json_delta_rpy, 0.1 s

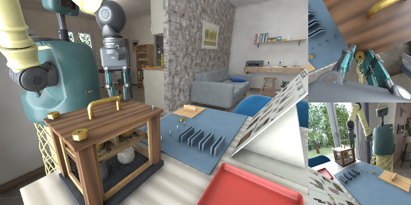R 618 -187 215, 0 -1 -100, -79 -61 0, 33. Base. Camera 970 -546 328, -49 82 -29, 86 50 -3

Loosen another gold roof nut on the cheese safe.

{}
